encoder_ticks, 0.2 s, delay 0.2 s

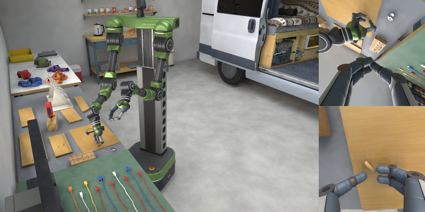R joints -16 28 54 34 -56 122, 635 -5 16, 0 0 -100, -47 -88 0, 18, tips 0 -18 129, 12 17 131, -12 17 131. L joints -7 11 112 -17 -87 -85, 639 130 256, 54 -46 -70, 30 89 -36, 0, tips 0 4 144, 12 -6 146, -12 -6 146. Torso joints 661. Base. Camera 1778 1104 1045, -79 -43 -43, -47 88 -1
1862,2365,2658,2431,1413,3433,18,0,-18,129,12,17,131,-12,17,131,1970,2177,3325,1860,1062,1085,0,0,4,144,12,-6,146,-12,-6,146,661,0,0,2048

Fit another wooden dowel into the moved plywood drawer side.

1862,2375,2615,2445,1441,3410,18,0,-18,130,12,17,130,-12,17,130,1970,2177,3325,1860,1062,1085,0,0,4,144,12,-6,145,-12,-5,145,661,0,0,2048
